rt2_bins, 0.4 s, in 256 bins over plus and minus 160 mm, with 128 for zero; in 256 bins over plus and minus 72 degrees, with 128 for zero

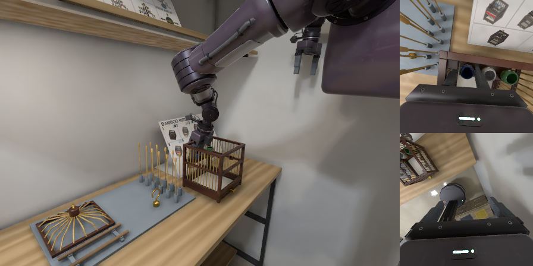R 440 -314 528, 0 0 -100, 0 -100 0, 110. L 602 132 157, 27 13 -95, 42 -91 0, 39. Base. Camera -112 544 487, 83 -50 -27, -51 -86 4

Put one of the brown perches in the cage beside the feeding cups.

0 128 128 128 128 128 128 0 118 124 167 128 128 128 165 128 128 128
